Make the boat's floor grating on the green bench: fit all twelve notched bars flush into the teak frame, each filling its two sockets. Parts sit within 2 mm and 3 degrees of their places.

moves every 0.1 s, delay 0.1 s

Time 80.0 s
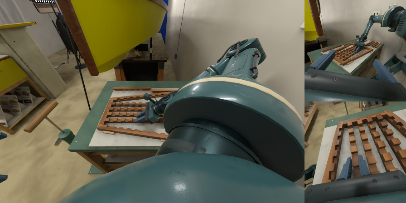C544 R482619337423564501499498600019e581534341 L407571276578507562560521423110e408596187 E447543

hold
hold
R500500500500500500510
R500500500500500500509
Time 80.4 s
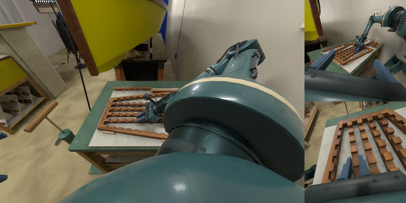C544 R482619337423564500499499600020e581535341 L407571276578507562560521423110e408596187 E447543

hold
hold
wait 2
R501498500 L500498500
R501493500e502494499 L500493500e500493500
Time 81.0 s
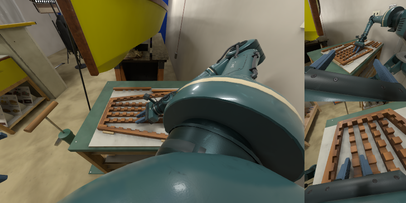C544 R482619337423564500499499600028e581535341 L407571276578507562560521423110e408596187 E447543

R500486500e501487499 L500486500e500485500
R500480500e500480500 L500479500e500480500
R500475500e500475499 L500475500e499478501
R500474500e500475499 L500474500e499477500
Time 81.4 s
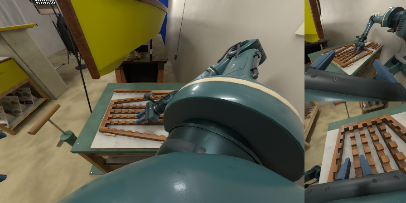C544 R482618337423564500499499600028e581536340 L407570276578507562560521423110e408597187 E447543

R500476500e500477500 L500476500e499478500
R500479500e500479500 L500479500e500479500
R500480500e500480501 L500481500e501480500
R500480500e499480501 L500480500e501479500
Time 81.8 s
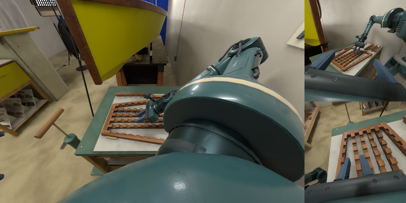C544 R482617337423564500499499600028e582533340 L407569276578507562560521423110e408595187 E447543

R500479500e500479500 L500479500e500478500
R499478500e500479500 L500478500e500478500
R499480500e500480501 L500480500e500479499
R500485500e499484501 L500485500e501481499
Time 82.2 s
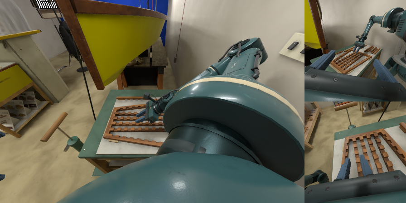C544 R482617337423564500499499600028e581535340 L407569276578507562560521423110e408596187 E447543

R500492500e500491501 L500492500e502488499
hold
hold
hold
